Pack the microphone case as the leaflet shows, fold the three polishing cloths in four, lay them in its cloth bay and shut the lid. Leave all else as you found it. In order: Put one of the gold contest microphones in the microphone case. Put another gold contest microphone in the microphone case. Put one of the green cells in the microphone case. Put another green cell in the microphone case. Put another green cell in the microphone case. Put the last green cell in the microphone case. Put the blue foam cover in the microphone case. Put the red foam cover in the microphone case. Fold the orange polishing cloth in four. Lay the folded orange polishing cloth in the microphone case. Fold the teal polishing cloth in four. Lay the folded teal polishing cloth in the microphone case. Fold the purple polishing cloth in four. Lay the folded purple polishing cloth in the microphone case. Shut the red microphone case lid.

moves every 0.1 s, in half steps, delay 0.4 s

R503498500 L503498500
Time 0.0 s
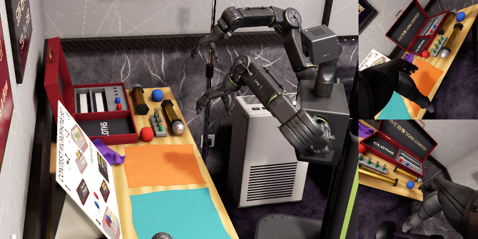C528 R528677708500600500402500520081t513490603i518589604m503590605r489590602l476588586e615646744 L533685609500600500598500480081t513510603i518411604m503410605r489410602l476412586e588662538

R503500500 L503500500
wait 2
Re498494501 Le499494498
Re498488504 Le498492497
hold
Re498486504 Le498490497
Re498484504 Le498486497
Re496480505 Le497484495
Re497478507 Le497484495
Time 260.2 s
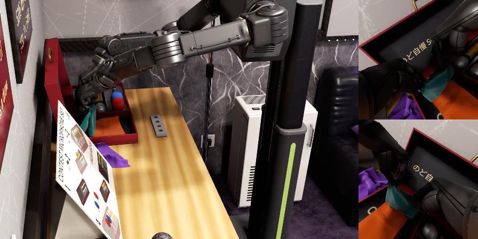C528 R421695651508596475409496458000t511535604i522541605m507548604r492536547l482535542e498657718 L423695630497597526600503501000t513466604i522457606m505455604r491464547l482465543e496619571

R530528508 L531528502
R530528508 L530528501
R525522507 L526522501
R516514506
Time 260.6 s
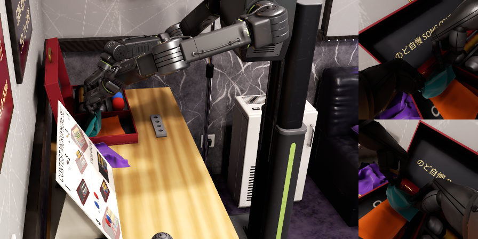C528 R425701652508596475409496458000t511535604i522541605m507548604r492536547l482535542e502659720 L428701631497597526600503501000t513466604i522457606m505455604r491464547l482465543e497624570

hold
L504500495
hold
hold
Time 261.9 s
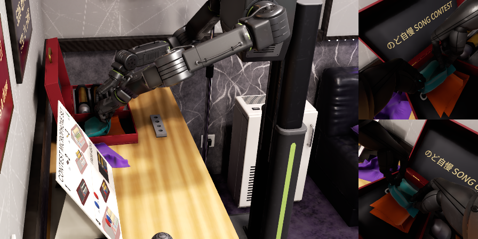C528 R435710654508596475409496458000t511535604i522541605m507548604r492536547l482535542e510663724 L438710634497597526600503501000t513466604i522457606m505455604r491464547l482465543e500631568

R529522509 L528522502e509520499
R526518509 L526520501e509516499
R522516507 L524516500e509514499
R516512506 Le506510498
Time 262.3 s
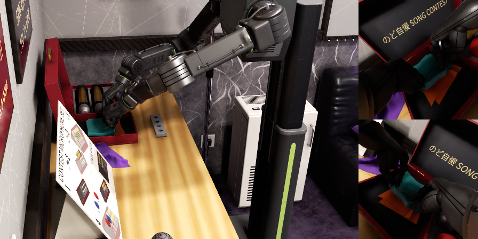C528 R441716655508596475409496458000t511535604i522541605m507548604r492536547l482535542e514664726 L444716635497597526600503501000t513466604i522457606m505455604r491464547l482465543e502635568

L510506497
hold
hold
hold
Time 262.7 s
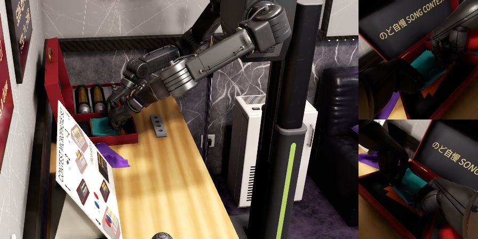C528 R445719656508596475409496458000t511535604i522541605m507548604r492536547l482535542e518665727 L448719636497597526600503501000t513466604i522457606m505455604r491464547l482465543e504639568

R503498500i492485493 L504498495i492517492
R504496502t504519491i495492496m498494497r500499501l500500501 L504496495t502481491i495511495m500506496r500500501l500500501
Rt502501498i498504499m499503500r500499503l501499504 L505496497t501499498i498497499m500495500r500501505l501502504
R504496502t502488500i499515500m499509501r500498507l501497505 L505496497t500511500i498487500m500488501r501503506l501503505
R504498502t503485501i498512499m500510501r500499505l501498506 Lt499514500i497485499m500487501r500501506l501502505
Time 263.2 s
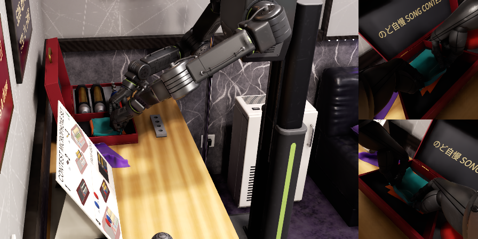C528 R446720656508596475409496458000t511535604i522541605m507548604r492536547l482535542e519666727 L449720636497597526600503501000t513466604i522457606m505455604r491464547l482465543e504640567

R506496501t502485501i499514500 L506496498t499515501i498487499r500500504
R507492500t500493501i499507501m500503501r500500502 L507492500t500506501i499494500m500497501l500500502
R510486500t500498500i500503500l500500501 L510486500i500499500r500500502
R512484499t500501500r500500502 L510482500m500501500l500500501
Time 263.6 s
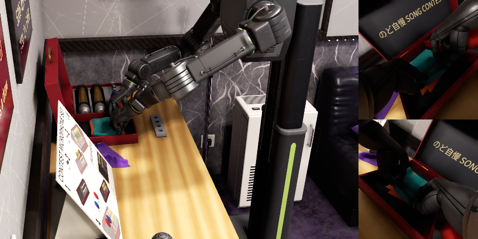C528 R447720657508596475409496458003t511533603i521546605m505551604r492534550l482534546e519666728 L449720636497597526600503501003t513467603i521453606m505450604r491466551l482467546e504640567

R510478497t500499500i500501500m500501500 L509478499t500501500i501500500m500499499
R505464494t500499500 L505464494i500499500e492474486
R500446490t500498500i500502500m500502499 L500446490t500502500i500498500m500498500e489462481
R495432486m500502500 L497434485m500498500e489452474
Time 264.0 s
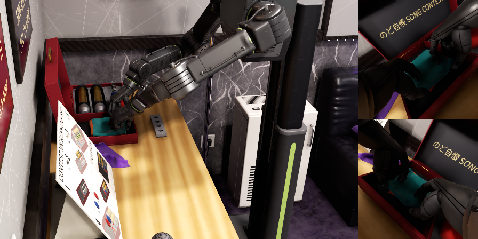C528 R447719657508596475409496458026t513520604i520559605m505558605r492534554l483533549e519665729 L450719636497597525600503501026t513480605i520441605m505442606r492466555l482467549e504639566

R497432485i500501500 L497434485e491454474
R497452490 L499452488
R501474494
hold
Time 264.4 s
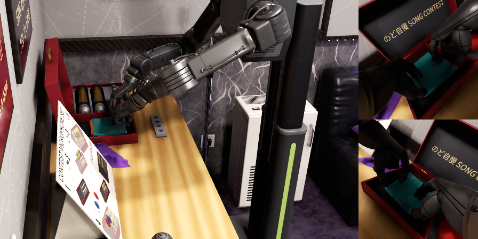C528 R448713656507596475409496458028t513519604i520559605m505559605r492534555l482532550e519664730 L451713635496597526600503501028t513481605i520441605m505441605r492466556l482467550e503635564

hold
hold
R502500499
hold
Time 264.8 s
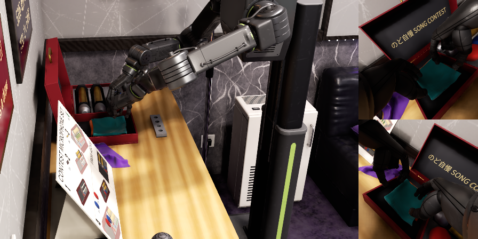C528 R447704654508597475409496458030t513518604i520561605m505561605r492534555l482532550e517663730 L450704633496597526600503501029t513482605i520440605m505439605r492466556l482467550e502629560

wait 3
R507476461504504502500t500497500i500502500m500502500 L510484459496496501500t500502499i500498500m500498500
R509458423508506504500i500503500 L518470418488494501500e517466444
R508454398511508505500t500497500i500503500m500503500 L524466389486494500500t500503500i500497500m500497500e525454425
R506466395511508505500t500498500i500502500 L529474386484494499500t500503500e531456426
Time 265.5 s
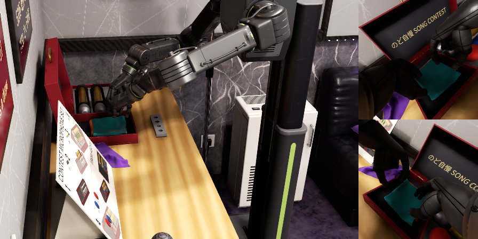C528 R447704654508596475409496458030t513518604i520561605m505561605r492534555l482532550e517663730 L450704633497597526600503501029t513482605i520440605m505439605r492466556l482467550e502629560

R500482404510506503500t500498500i500502500m500502500 L532490394486494498500i500498500m500498500e535470436
R498494411510506503500t500498500i500502500m500502500 L537504400488494497500t500502500i500498500e542482438
R496500415508504504500t500498500 L540516405489496495500m500499500e545490443
R496502419508504504500 L541520407489496495500t500502500m500499500e544492449
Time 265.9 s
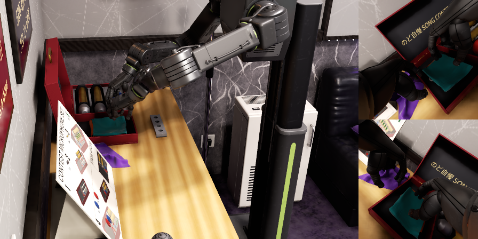C528 R448699642505598479408497461035t513516604i520563605m505563605r492534555l482532550e514666722 L453700620495598520600504504034t512484604i520437605m505437605r492466556l482467550e505625552

R498500442 L541520407489498498500t500501500e547490449
L538518412489496498500
L527512439
hold
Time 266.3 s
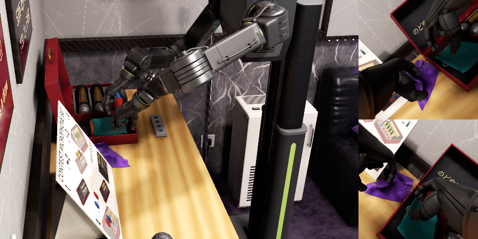C528 R447698626503599484407497464039t513514604i520565605m506565606r492534555l482532550e509669706 L458701602497599512600503507038t512486604i520435605m505435605r492466556l482467550e512621540

hold
hold
hold
hold
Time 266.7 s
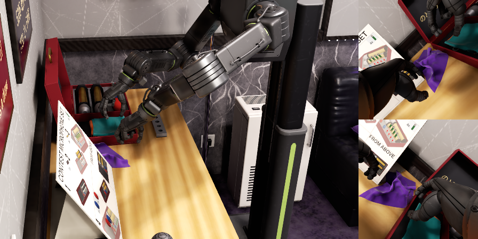C528 R446698620502599486406497465040t513513604i520565605m506566606r492534555l482532550e507669699 L464704587497600507600502508039t512487604i520435605m505435605r492466556l482467550e520620532

hold
hold
L501498504
hold
hold
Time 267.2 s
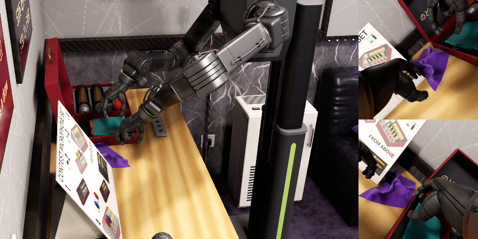C528 R446698621502599486407497465040t513513604i520565605m506566606r492534555l482532550e507669699 L464704587498600507600502508039t512487604i520435605m505435605r492466556l482467550e520619531

hold
R505502497502486503500m500499500 L511496477500512500500
R506504491506472505500t500501500 L520494452497522500500t500499500
R508504487509462506500i500499500 L526494433497530500500t501494500i500502500m500502500r500500499
R510504486509460506500t500502500i500498500m500499500 L528494429496532501500t500498500
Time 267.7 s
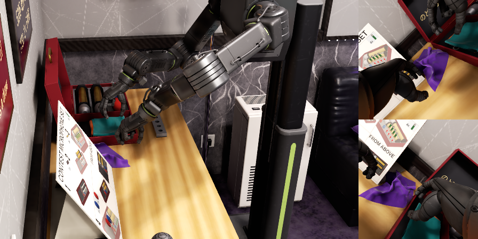C528 R446698621502599486407497465040t513513604i520565605m506566606r492534555l482532550e507669699 L464704588498600507600502508039t512487604i520435605m505435605r492466556l482467550e520620531

R508504487509458506500t500505500m500497499 L526494430496532501500t501494500i500503500m500503500e563482460
R508506487509458506500t500502500i500498500m500498500 L526494433496532501500t500501500i499500500m500499500e559484465
R510510483507458507500t500505499i500497499m500497499 L524496441497532500500i499500500m500500501e553488472
R514514475506458508500t500499500i500499500m500501500 L522498452497534500500t500502500i500500501m500501500r500500501e539484479
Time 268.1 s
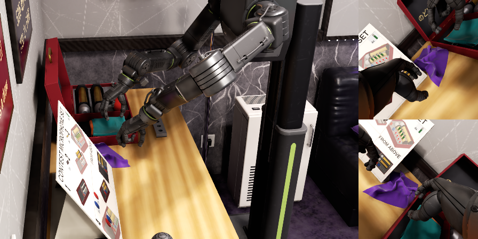C528 R447699620502599489411496455039t513513604i520565605m505565605r492534555l482532550e505668700 L466704583498600506600502500039t512486604i520435605m505435605r492466556l482467550e525617527

R515516470505458511500t500499500m500500501 L521502460497536500500i500501500m500501500e519480489
R517518468505458511500t500499501i500500501m500500501e478484486 L520504463497536500500i501500500e508474494
R515518470505458511500t500504500i500499500m500498500 L520504463497536500500i500501500e494464499
R515518472506462508500t500501500 L517502466496534501500m500501500e483460504
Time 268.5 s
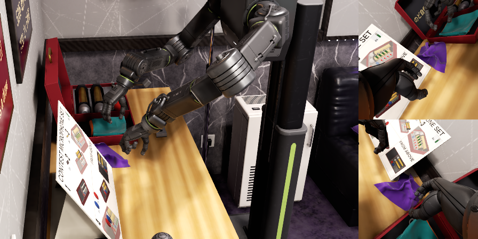C528 R448700617500600495427497432033t513517604i520563605m505562605r492534555l482532550e501665700 L470703569499600504598502478034t513483604i519437605m505436605r492466555l482467550e536614520

R510512480503474505500m500499500 L513500476e488474504
R506504491501486502500 L506498488e500494500
Rt500499500 Le514512495
L502498503500502500500e518524494
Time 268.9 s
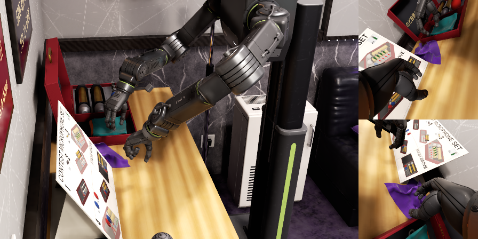C528 R450703611494600499447496415032t513518605i520562606m505562606r492534555l482532550e498662699 L474704561500600502590501457034t513484604i520437605m505437605r492466556l482467550e539609518

L502498503e523530494
Le530538494
Le533542494
Le534544496
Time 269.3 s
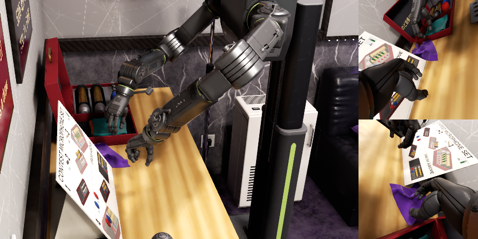C528 R451705608492600500458496409031t513518604i520561605m505561606r492534555l482532550e496661697 L475704558500600501586501449033t513484604i520438606m505438605r492466556l482467550e539607518

Le533546498
Le530544501
R505504497500492503500i500499500 L505500494500506500500t500499500e524528500
R510510483502478506500i500500501m500499500 L512502479497518500500e516510498
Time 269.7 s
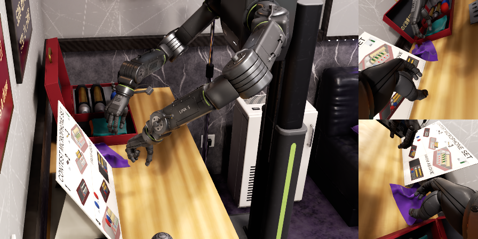C528 R451705608492600500458496409031t513517604i520561605m505561606r492534555l482532550e496661697 L475704558500600501586501448033t513484604i520438606m505438605r492466556l482467550e545613516

R513518474504466509500t500501500i500499500 L513502476497526500500
R514524471503462510500 L510500483498524501500
R512528472500462510500 L505500489498520501500
R511528475499464508500 L504500492500518500500
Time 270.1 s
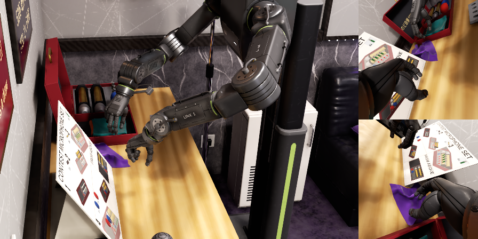C528 R451705608492600499459496409031t513517604i520561605m505561606r492534555l482532550e496661697 L475704557500600501585500447033t513484604i520438606m505438605r492466556l482467550e550620516

R511528475499464508500 L504502495500518500500
R511530475499464508500 L504502495500518500500
R511530475500464510500 L504502495500518500500
R511528475500464510500 L504500495500516500500
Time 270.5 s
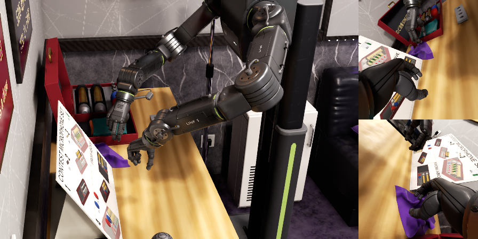C528 R453709603486599499479496402030t513518604i520560605m505560606r492534555l482532550e494659693 L477704554500600500577500436033t513483604i520438606m505438605r492466556l482467550e552620516

R513528474499464508500t500501500i500499500 L504500495500516500500
R511530475499464508500 L504500495500516500500
R509522479499472508500 L502500496500514500500
L502500499
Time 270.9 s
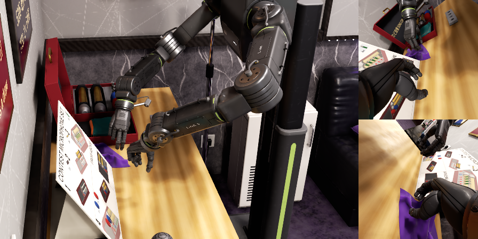C528 R454715598482598495502495400029t513518604i520560605m505560606r492534555l482532550e493658688 L477705552500600500570500428032t513483604i520438606m505438605r492466556l482467550e551621516

R503502498
hold
hold
hold
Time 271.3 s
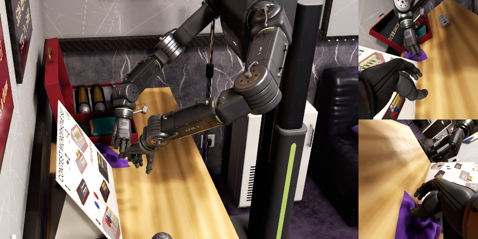C528 R456720593478597491523496403028t513519604i520559605m505560606r492534555l482532550e493657681 L477705551500600500562500422032t513483604i520438606m505438605r492466556l482467550e551623516

R501500502
R502506503
R502514503
R503520505
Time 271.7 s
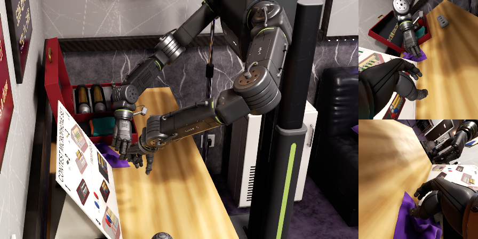C528 R456721592477597490525496403028t513519604i520559605m505560606r492534555l482532550e493657680 L477706551500600500561500421032t513483604i520438606m505438605r492466556l482467550e551623516

R502522503
R504520502
R504514502
R504512502
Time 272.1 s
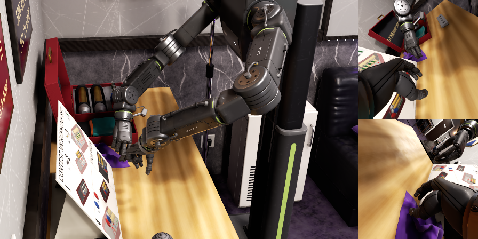C528 R456722592478597490525496403028t513519604i520559605m505560606r492534555l482532550e494657680 L477706551500600500561500421032t513483604i520438606m505438605r492466556l482467550e551623516

R502510503
hold
hold
Ri500501500
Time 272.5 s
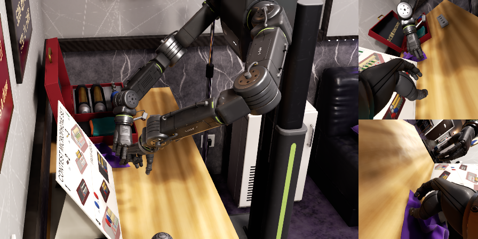C528 R456726592478597490525496403028t513519604i520559605m505560606r492534555l482532550e495658678 L477706551500600500561500421032t513483604i520438606m505438605r492466556l482467550e551623516

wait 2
Rt501504500i500496500m500494499
hold
Rm500495500
Rt500504500i500496500m500496500
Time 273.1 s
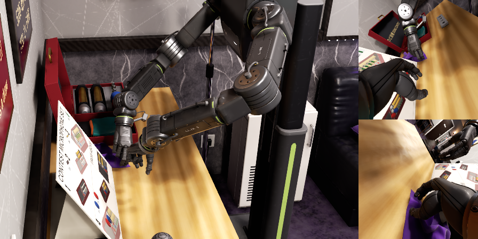C528 R456726592478597490525496403028t512519604i520559605m505560606r492534555l482532550e495658677 L477706551500600500561500421032t513483604i520438606m505438605r492466556l482467550e551623517

Rt500504500i500496500m500496500
Ri500496500m500495500
Rt501504500i500495500m500495500
Rt500504500m500495500
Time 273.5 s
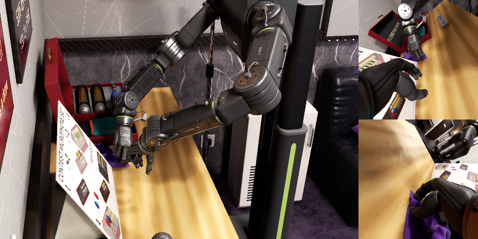C528 R456726592478597490525496403021t512522604i520556605m505554605r492534555l482532550e495658677 L477706551500600500561500421032t513483604i520438606m505438605r492466556l482467550e551623517

Rt500504500i500495500m500495500
Rt500504500i500495500m500495500
Rt500504500i500495500m500495500
Rt500504500i500494500m500495500
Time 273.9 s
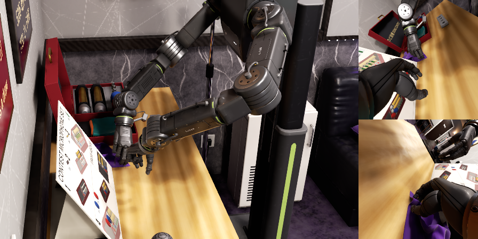C528 R456726592478597490525495403012t512527604i520553605m505549605r492534555l482532550e495658677 L477706551500600500561500421032t513483604i520438606m505438605r492466556l482467550e551623516

Rt500504500i500494500m500495500
Rt500506500i500493499m500495499
Rt500507499i500492498
Rt501509497i499494498m499494497
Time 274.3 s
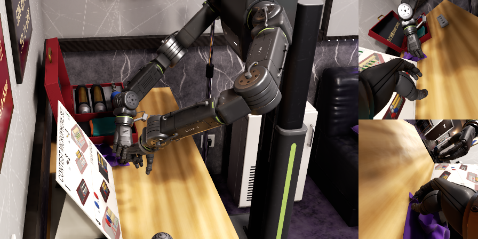C528 R456726592478597490525495403003t512531605i520548606m506543606r492534555l482532550e495658677 L477706551500600500561500421032t513483604i520438606m505438605r492466556l482467550e551623516

Rt502521492i497489496m497488494r500500498l500501499
Rt504531485i495485493m496483490l500500498
Rt504535483i495484493m495482489r500500497
Rl501500498
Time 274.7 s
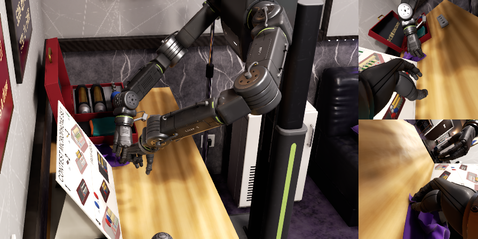C528 R456726592478597490525495403000t512530606i520543606m507543607r492534555l482532550e495658677 L477706551500600500561500421032t513483604i520438606m505438605r492466556l482467550e551623517

R501504504r500500498l501501498
Rr500500498
Rm496481488r500500498l500500498
Rr500500498l500500498
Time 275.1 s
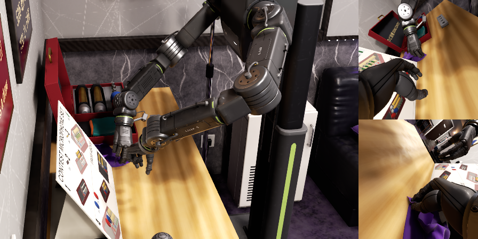C528 R456726592478597490525496403000t512530606i520541605m507542607r492534553l482533548e495658677 L477706551500600500561500421032t513483604i520438606m505438605r492466556l482467550e551623517

Rr500500498
Rr499501498l500500498
Rl500501499
Rl500501499
R502500506r500501499
R505494507502500499500l500501499
R506488505r500501499
R507482507503500498500r500501499
R516480508502500496500
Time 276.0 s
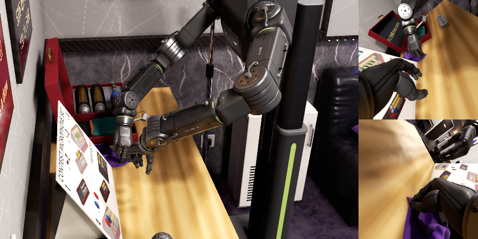C528 R456726592478597490525496403000t512530606i520540605m506543607r491535548l482534544e495658677 L477706551500600500561500421032t513483604i520438606m505438605r492466556l482467550e551623517

R530484515502500496500
R542488521501500494500
R546490524502500496500 L502498503
R547490525501500494500
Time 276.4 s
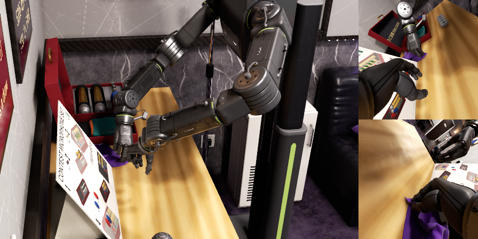C528 R457725593478597491525497403000t512530606i520540605m506543607r492536547l482535543e495658679 L477706551500600500561500421032t513483604i520438606m505438605r492466556l482467550e551623516

R549492524503500493500
R549492524503500493500
R548492522504502495500e503504532
R549492524504502495500
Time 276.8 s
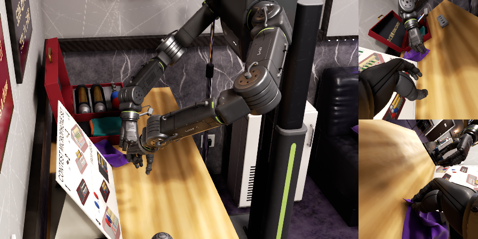C528 R463723595481598492525497403000t512530606i520540605m506543607r492536547l482535543e495660685 L477706551500600500561500421032t513483604i520438606m505438605r492466556l482467550e551623516

R549492524
R548494522503500493500
R544496517503500493500
R543500516503500493500
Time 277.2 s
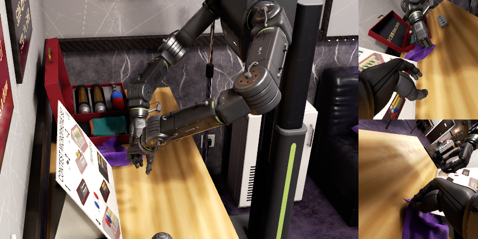C528 R471721599484599494524498403000t512530606i520540605m506543607r492536547l482535543e496661691 L477706551500600500561500421032t513483604i520438606m505438605r492466556l482467550e551623516

R542502514501502494500
R542502514501502494500
R540502515504502495500
R541500513504500495500
